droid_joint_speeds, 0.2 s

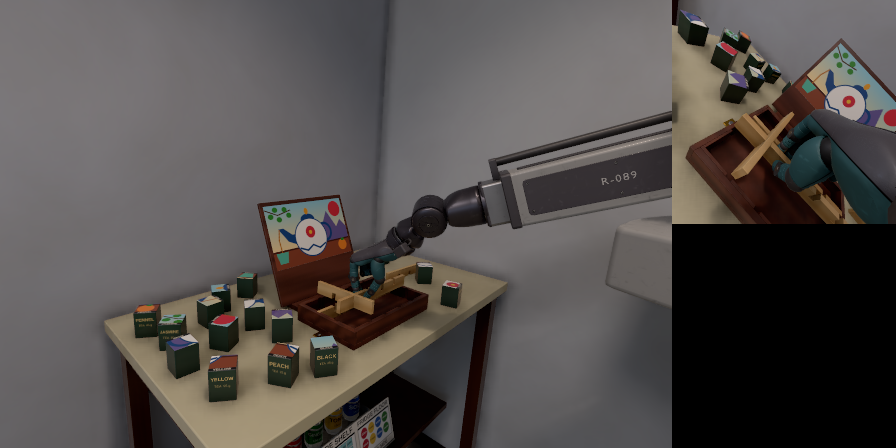R joints -46 71 15 -15 -30 20, 472 422 65, 9 4 -100, 80 59 9, 4, tips 15 39 122, 23 59 122, 6 56 123, -8 28 64, -17 31 56. Torso joints 690. Base. Camera -200 778 390, 90 -38 -22, -38 -92 4

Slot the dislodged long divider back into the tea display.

[0.00, -0.01, 0.001, -0.01, 0.01, 0.01, 1.00, 0.000, 0.000, 0.000, 0.000, 0.000, 0.000, 0.000, 0.000, 0.000, 0.000, 0.000, 0.000, 0.000, 0.000, 0.000, 0.000, 0.000, 0.000, 0.00]
